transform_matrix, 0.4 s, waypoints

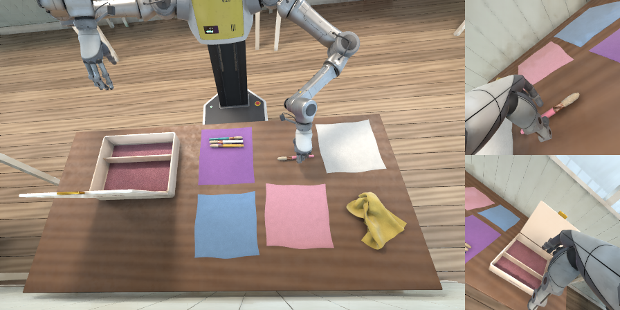R 497 -383 415, 0 0 -100, 100 0 0, 104, tips 9 -10 133, 25 112 135, 7 113 135, -11 113 131. L 682 321 29, 0 0 -100, -100 -3 0, 13, tips 16 -30 123, 18 -72 124, 7 -47 80, -11 -43 71. Base. Camera 1143 103 999, -44 -7 -89, 1 100 -9
right matrix: 0.000 1.000 -0.002 0.497 1.000 0.000 0.001 -0.383 0.001 -0.002 -1.000 0.415; gripper: 0.104; thumb: 0.009 -0.010 0.133; index: 0.025 0.112 0.135; middle: 0.007 0.113 0.135; ring: -0.011 0.113 0.131
left matrix: 0.033 -0.999 -0.002 0.682 -0.999 -0.033 -0.001 0.321 0.001 0.002 -1.000 0.029; gripper: 0.013; thumb: 0.016 -0.030 0.123; index: 0.018 -0.072 0.124; middle: 0.007 -0.047 0.080; ring: -0.011 -0.043 0.071
base: 0.000 0.000 0.000

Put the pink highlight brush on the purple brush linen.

right matrix: 0.000 1.000 -0.001 0.497 1.000 0.000 0.001 -0.382 0.001 -0.001 -1.000 0.415
left matrix: 0.042 -0.999 0.004 0.683 -0.999 -0.042 0.001 0.321 0.000 -0.004 -1.000 0.004; thumb: 0.017 -0.030 0.123; ring: -0.011 -0.044 0.070
